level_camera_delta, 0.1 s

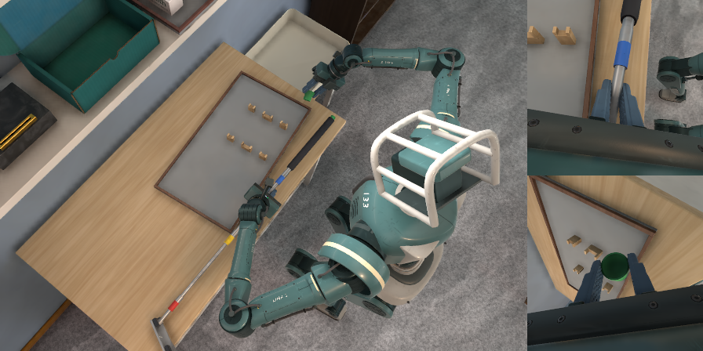R 228 1301 851, -55 83 -13, 84 54 -6, 35. L 88 1362 493, 33 71 62, 77 17 -61, 13. Base. Camera 1420, 4 93 37, 100 -5 0

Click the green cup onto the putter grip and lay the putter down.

R550509499478514491465 L500499500500500499487 B500500500
